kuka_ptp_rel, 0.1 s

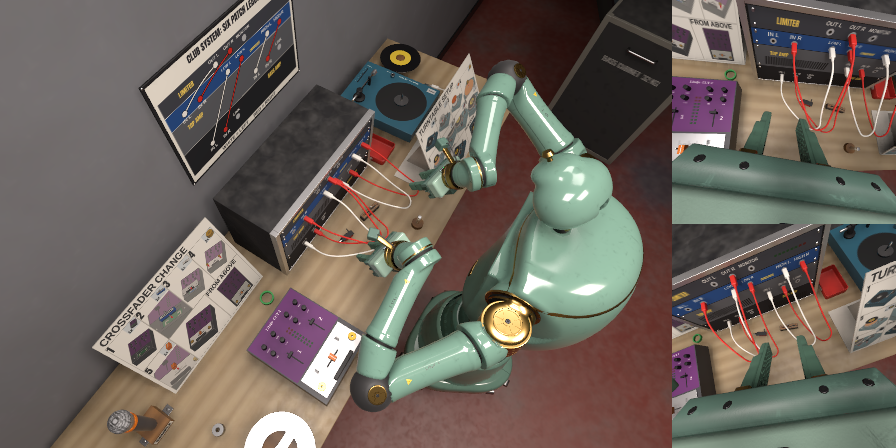R joints 125 15 -88 122 126 -123 157, 399 -25 341, 62 -8 -78, -14 -99 -1, 36. L joints 89 60 -58 143 111 -119 108, 415 217 303, 62 -8 -78, -14 -99 -1, 36. Torso joints 354. Base. Camera 243 624 1298, 25 -38 -89, -84 -55 0

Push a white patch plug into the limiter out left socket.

SET_base({forward -1.0, left -4.0, turn_left 0.10})
